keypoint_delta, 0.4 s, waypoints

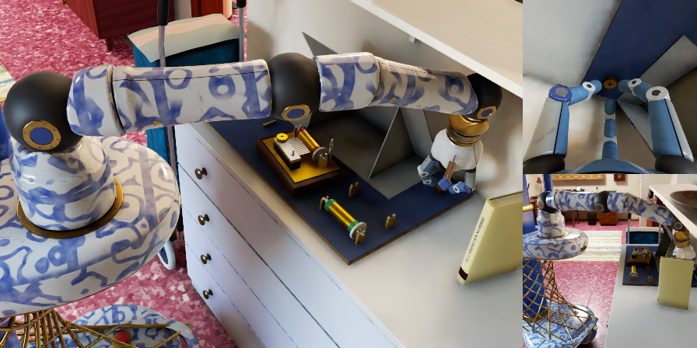R 382 755 860, 8 96 27, -57 -18 80, 29, tips 0 -22 146, 19 12 146, -19 11 147. Base. Camera 801, 2 66 75, 100 -3 0

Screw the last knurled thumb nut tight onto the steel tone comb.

R499517499502501497497500504t500500500i499500499m500500500 B500500500
